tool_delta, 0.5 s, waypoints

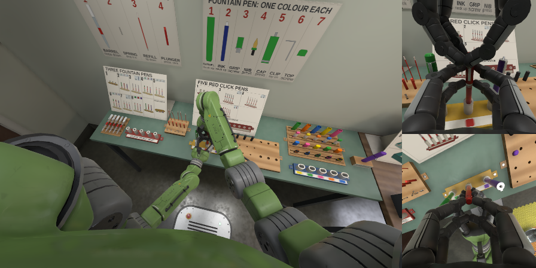R 29 690 411, 0 100 0, 83 0 -55, 9, tips 18 -12 146, 18 13 146, -18 6 144, -18 -5 144. L 36 738 423, 36 2 93, 93 0 -36, 10, tips 19 15 146, 18 -12 146, -18 -13 146, -18 14 146. Base. Camera 840, 0 86 52, 100 0 0

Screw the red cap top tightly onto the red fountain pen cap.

R509485500499500623491t500510496i501486495m500492497r500508496 L500500500499500500490t500493497i500509496m500508497r500491496 B500500500
